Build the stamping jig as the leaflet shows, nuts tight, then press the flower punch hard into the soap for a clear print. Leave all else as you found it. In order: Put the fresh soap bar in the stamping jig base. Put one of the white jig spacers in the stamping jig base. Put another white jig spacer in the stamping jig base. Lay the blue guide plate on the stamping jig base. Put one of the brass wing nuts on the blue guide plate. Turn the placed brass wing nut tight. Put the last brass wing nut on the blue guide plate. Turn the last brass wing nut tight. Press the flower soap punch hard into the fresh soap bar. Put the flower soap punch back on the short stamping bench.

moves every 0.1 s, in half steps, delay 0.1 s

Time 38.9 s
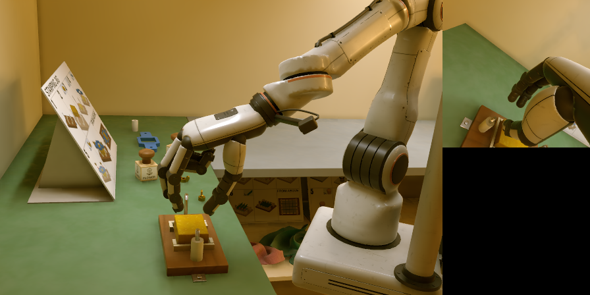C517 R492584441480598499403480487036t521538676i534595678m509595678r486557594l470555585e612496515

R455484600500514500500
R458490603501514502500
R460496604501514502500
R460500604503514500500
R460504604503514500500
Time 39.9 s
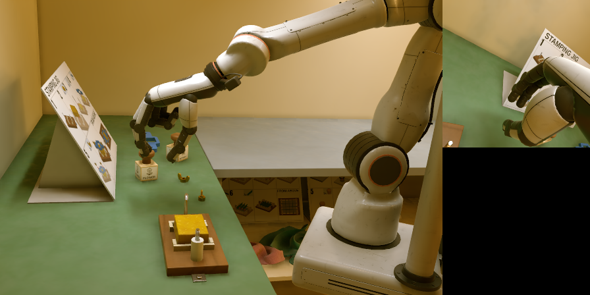C517 R470581495481598502402481509036t521538676i534595678m509595678r486557594l470555585e614495499

R467504609503514500500
R468504608503514500500
R468504608503514500500
R471504608503514500500
R471504608503514500500
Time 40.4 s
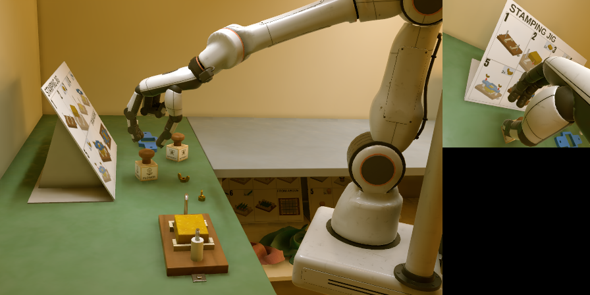C517 R460582523482598504404482521036t521538676i534595678m509595678r486557594l470555585e600493496

R471502608503514500500
R473502607503514500500
R473502607503514500500
R473502607501514502500
R473500607501514502500
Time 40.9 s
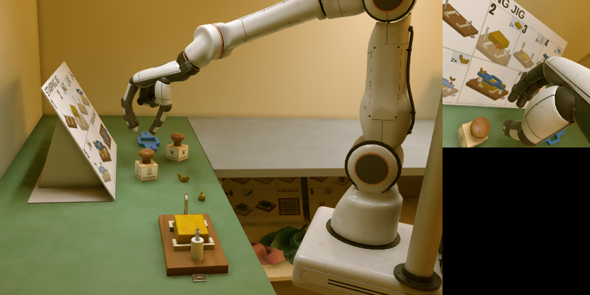C517 R452582552483598506407482532036t521538676i534595678m509595678r486557594l470555585e585493502

R474500606504514502500
R476500605504514502500
R476498605503514500500
R476498605503514500500
R476500605503514500500
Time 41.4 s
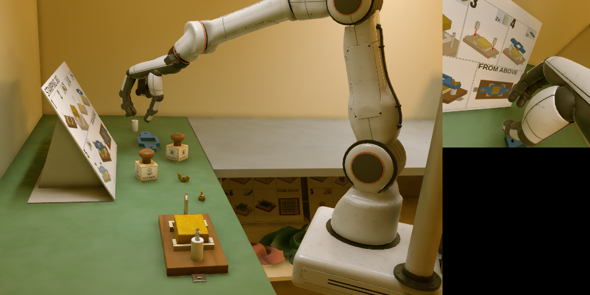C517 R444581581484598508412482543036t521538676i534595678m509595678r486557594l470555585e570496513

R476500605501514502500
R477500607501514502500
R480500607503514500500
R479502605504514502500
R479504605504514502500
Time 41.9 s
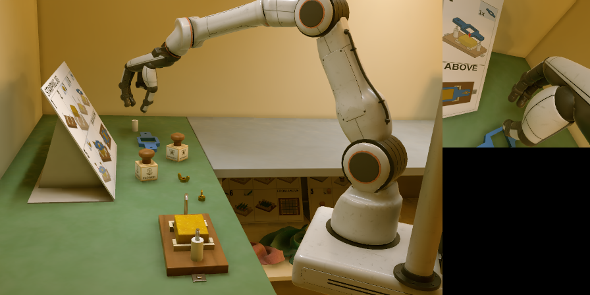C517 R438581610486599509417483554036t521538676i534595678m509595678r486557594l470555585e556505527

R480510607503514500500
R483516605501514502500
R483530600502514503500
R485542594504514502500
R488552570503512500500
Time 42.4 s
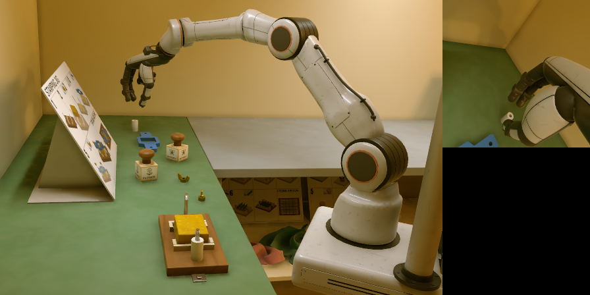C517 R432585639487599510425484564036t521538676i534595678m509595678r486557594l470555585e544522544

R493554546504510502500
R497548524504508502500
R499536508
R498520501
hold
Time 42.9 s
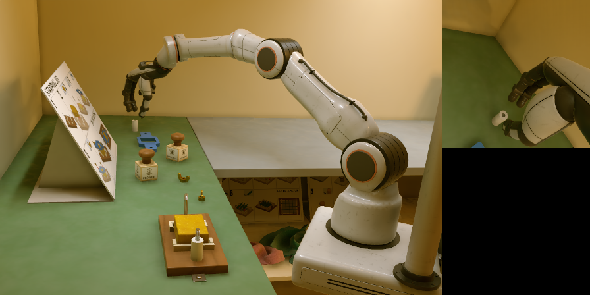C517 R431597651488599512430483569036t521538676i534595678m509595678r486557594l470555585e539533551

hold
hold
hold
hold
R502498496
R504498495
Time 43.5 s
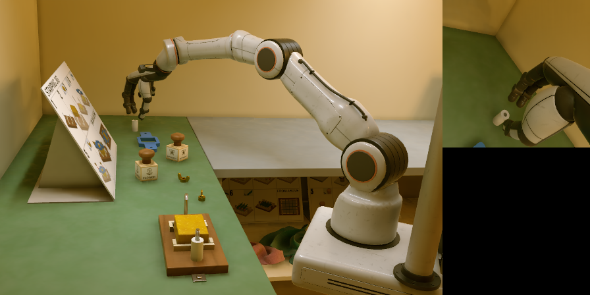C517 R430598651488598513430482569036t521538676i534595678m509595678r486557594l470555585e539533551

hold
hold
hold
R498508497498502501500
R495520496
R495530496
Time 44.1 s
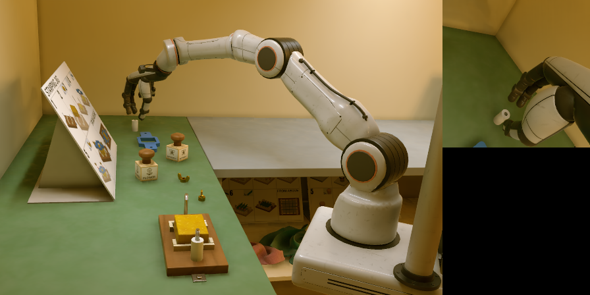C517 R430599651487598512430482569036t521538676i534595678m509595678r486557594l470555585e539533551

R499530498
R500524497
R502514499
R502506499
hold
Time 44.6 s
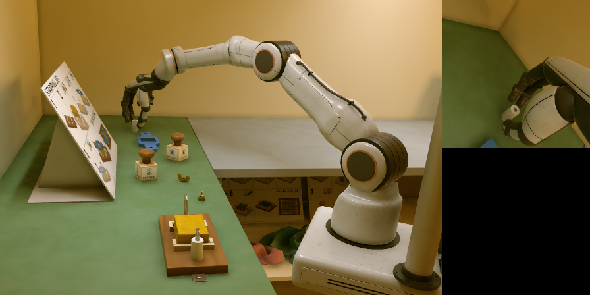C517 R429607650487598512430483570036t521538676i534595678m509595678r486557594l470555585e538535552

hold
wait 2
Rt500502500i500497500m500496500
Rt500505500i500495500m500494500
Ri500495500m500494499
Rt500504500i500495500m500494499
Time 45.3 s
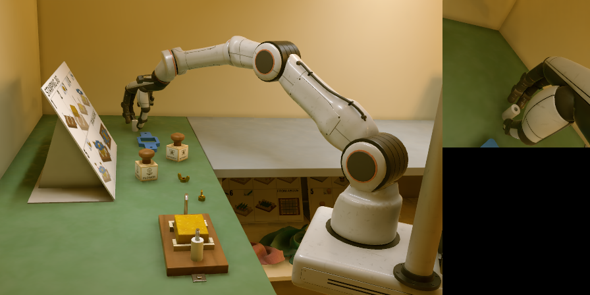C517 R429607650487598512430483570029t521541676i534592678m509591678r486557594l470555585e538535552

Rt500504500i500495500m500494500
Ri500495500
Rt500504500i500494500m500495500
Rt500504500i500494500m500494500
Rt500499500i500494500m500499500
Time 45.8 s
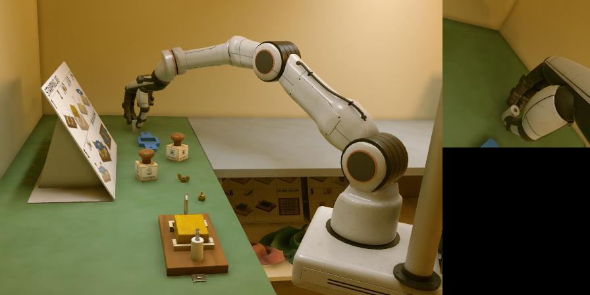C517 R429607650487598512430483570016t522546677i534584678m509584678r486557594l470555585e538535552

Rt500499500i500494500
Rt500506498i500498499m499496498l500500499
Rt501514496i499497498m499493497r500501496l500501497
Rr500500496l501500496
Rt501514496i499496498r500500496l501501496
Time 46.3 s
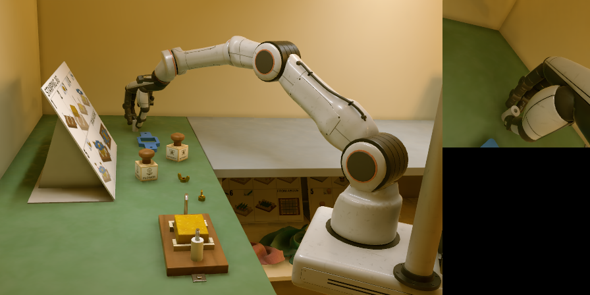C517 R429607650487598512430483570012t522547676i534580678m509582678r486558592l470556583e538535552

Ri499495498m500493497r500500496l501501496
Rt501513497i499494498r500500496
Rt501514497m500492497r500501496l501501497
Rr500501496l500501497
Rt501514496r500501496l500501497
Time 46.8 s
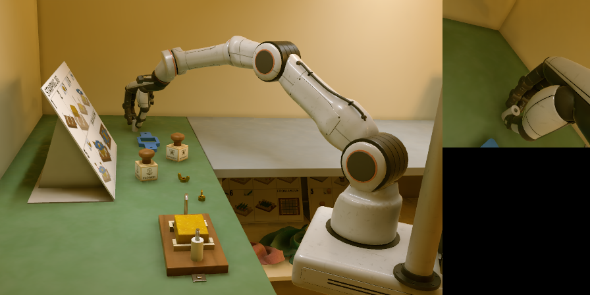C517 R429607650487598512430483570011t521548677i534580678m509582678r486558585l470558577e538535552

R502488496500502500500t502515495i498494498r500501496l500501497
R504472492500504500500m499491496r499501496l500501497
R508460480500510500500i498493498r499501497l500501497
R516458460499516498500t502516495m499490496r499502498
R523460435499520498500t502517495i498492497
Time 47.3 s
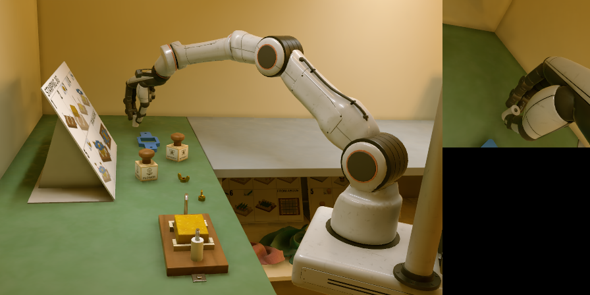C517 R431601648488598512435483574011t521549676i534580678m508582678r486559580l469559573e539532549

R529462416499526498500m500490496r500502499
R534468405499530496500
R534474403499530496500
R534478403498528497500
R536482401497530495500
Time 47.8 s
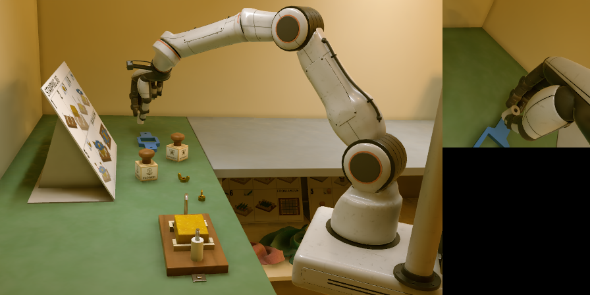C517 R439593625491599514455483588010t521549676i533580678m509581678r486561579l469559572e546513532

R536484401497530495500
R535484400497530495500
R536486401495530496500
R536488401495528496500
R537488403495528496500
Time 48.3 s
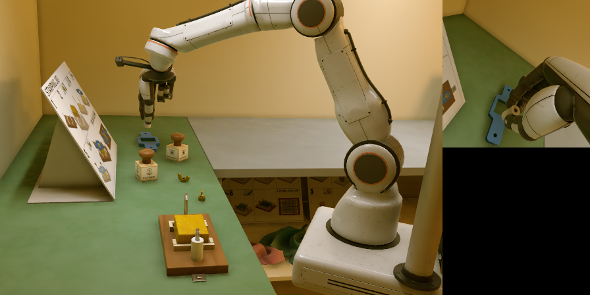C517 R449589598495599514482485597010t521548676i533580678m509581678r486561579l469559572e553503517

R536488401495530496500
R534490403495530496500
R536492401494530495500
R537492403495530496500
R537492400495530496500
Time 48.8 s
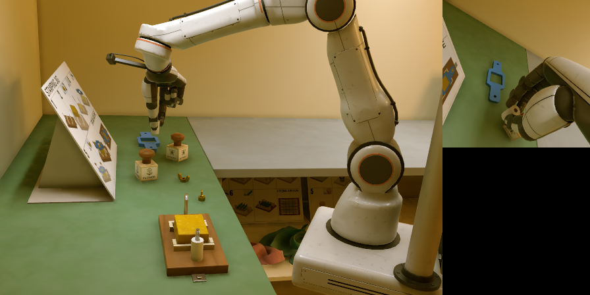C517 R459586572499599512509488599010t521548676i533580678m509581678r486561579l469559572e558499507

R536492401495530496500
R536494401495530496500
R536494401495530496500
R536494401494530499500
R536496401494530499500
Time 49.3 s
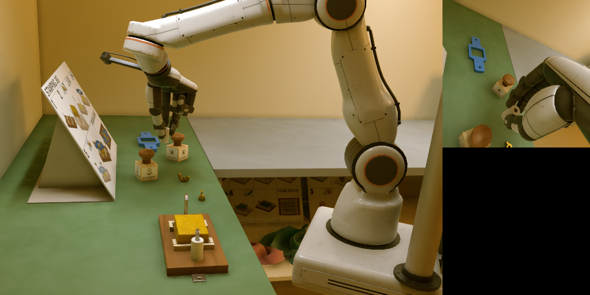C517 R468584545502599511536490593010t521548676i533580678m509581678r486561579l469559572e560498501

R536496401493530497500
R534496403493530497500
R534496403496530498500
R534498403496530498500
R533500401494530499500
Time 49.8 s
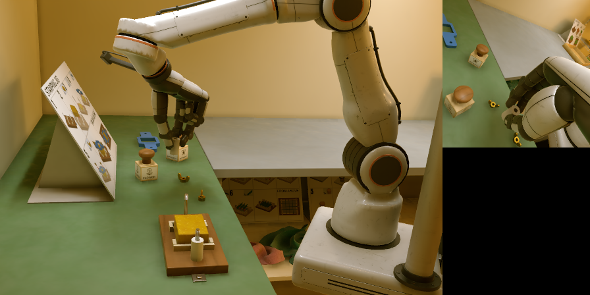C517 R478583518503600508561492579010t521548676i533580678m509581678r486561579l469559572e560498495

R533500401494530499500
R532500399494530499500
R530502400496530501500
R529504399496530501500
R524506405496528501500
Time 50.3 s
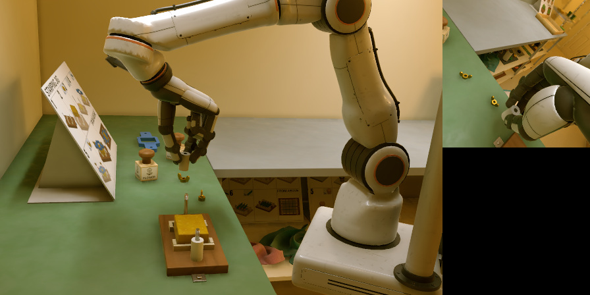C517 R486583491503600505581494559010t521548676i533580678m509581678r486561579l469559572e558499490

R515506421496524501500
R509506440494518499500
R500508458494512499500
R497508475496508501500
hold
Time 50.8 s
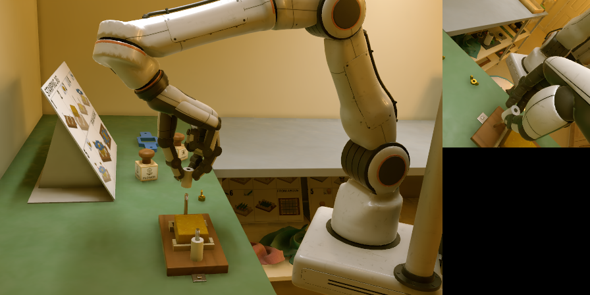C517 R488585473504600503590495544010t521548676i533580678m509581678r486561579l469559572e554502485

hold
Rt501518494m499490495
hold
hold
hold
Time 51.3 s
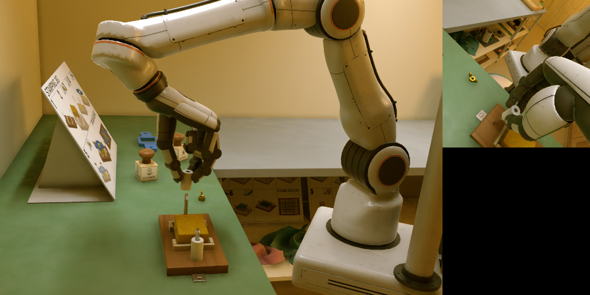C517 R488585473504600502590496543010t521549676i533579678m508581678r486561579l469559572e554502485

R502498503
hold
hold
hold
R501502502500500497500
R501506502500500493500
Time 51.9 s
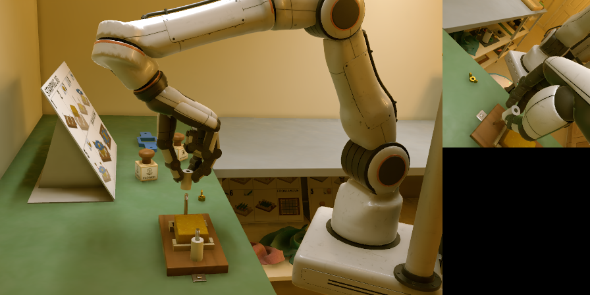C517 R488585473504600502590496543010t521549676i533579678m508581678r486561579l469559572e554502485

R501510502500500490500
R500510500500500490500
R500512500
R501510502
R504510502
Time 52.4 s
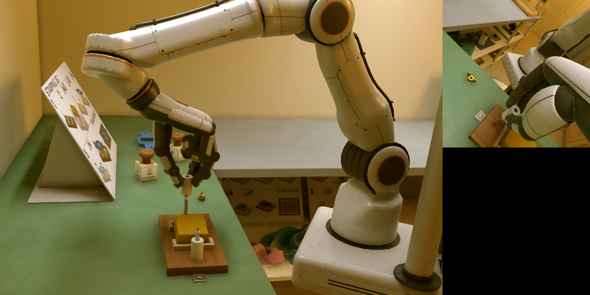C517 R488588473511599502589489543010t521549676i533579678m508581678r486561579l469559572e549505484

R503510500500500500500
R502508499
hold
hold
R502498503
hold
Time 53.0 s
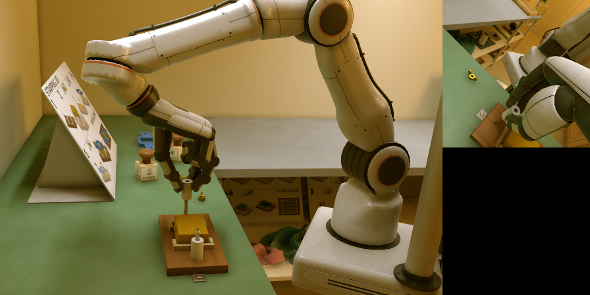C517 R488590473511599502589489543010t521549676i533579678m508581678r486561579l469559572e548505484

R501502502
R503514500
R503526500
R502534503
R502536503
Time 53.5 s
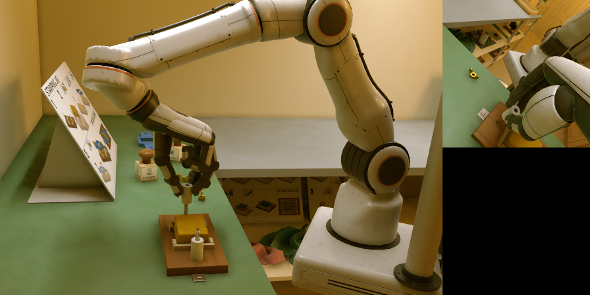C517 R488594473511599502589489543010t521549676i533579678m508581678r486561579l469559572e548506484

R502534503
R501526502
R501518502
R503510500
hold
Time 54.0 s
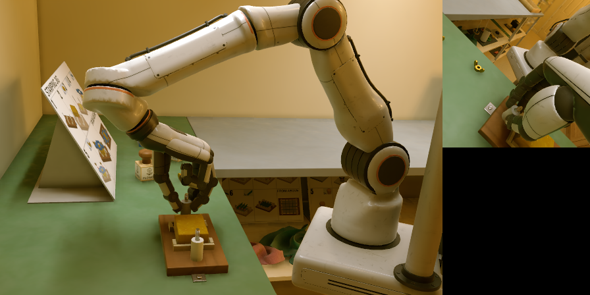C517 R488602473511599503589489543010t521549676i533579677m508581678r486561579l469559572e545507483

hold
hold
Rt501512497i499496499m500494497
Rt500503499i500499499m500498499
Rt500499500i500501500m500501500
Rt500499500i500501500m500501500
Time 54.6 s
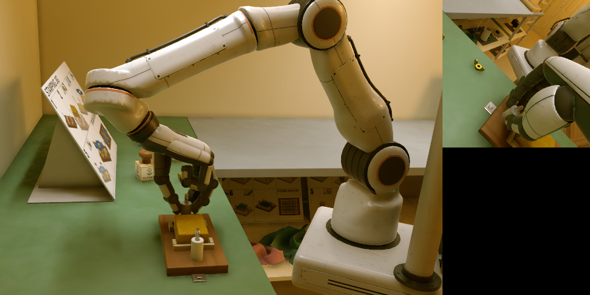C517 R488603473511599502589489543012t521548676i533580677m508581678r486561579l469559572e545507483

Rt500498500i500502500m500502500
Rt500498500i500503500m500502500
Rt500493500i500509500m500509500r500499502l500499502
Rt501491500i500513500m500512500r500495505l501496504
Rt501494500r500497509l501497507
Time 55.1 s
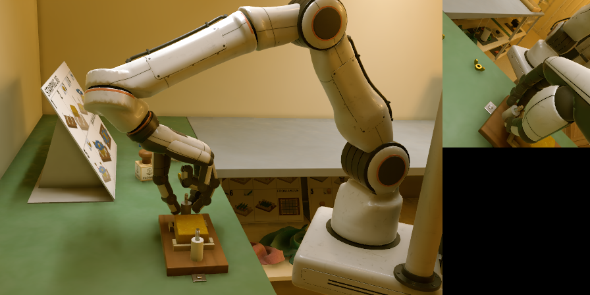C517 R488603473511599502589489543024t520542677i533587678m508588678r486560580l469559573e545507483

Rm501505500r500499505l501499505
Rr500500504l501500503
Rr500500503l500501504
hold
Rr500500503l500500504
